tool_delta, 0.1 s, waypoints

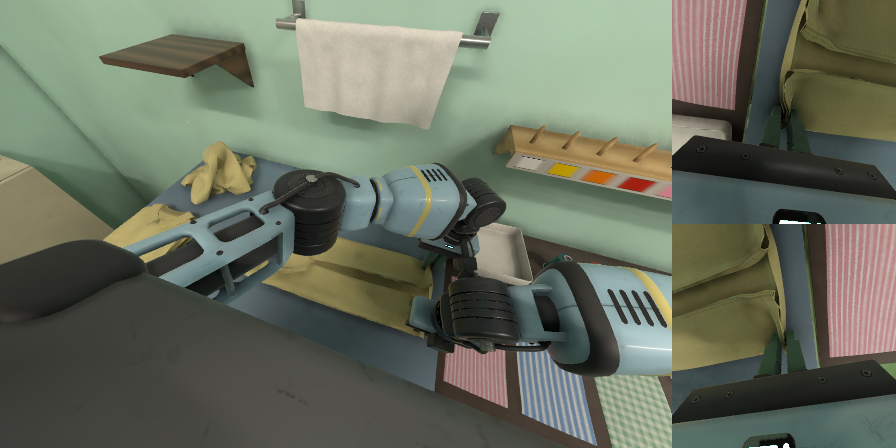R 182 504 121, -3 99 14, 94 7 -33, 9. L 233 503 267, -11 99 -9, -94 -7 34, 10. Base. Head 20 52. Camera 519, 0 78 62, 100 0 0

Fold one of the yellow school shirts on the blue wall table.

R500497502500500499499 L499505503501500499499 B500500500 E500499
